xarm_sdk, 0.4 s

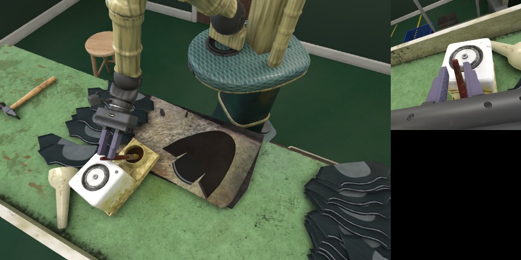R 543 281 190, 53 69 -49, 74 -66 -13, 26. Camera 406 645 758, -19 -52 -84, -94 34 0
arm.set_servo_cartesian([542.6, 281.2, 190.3, -165.6, -59.3, 36.2])
arm.set_gripper_position(199)

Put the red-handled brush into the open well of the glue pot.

arm.set_servo_cartesian([511.1, 239.7, 227.7, -165.6, -59.4, 36.2])
arm.set_gripper_position(550)
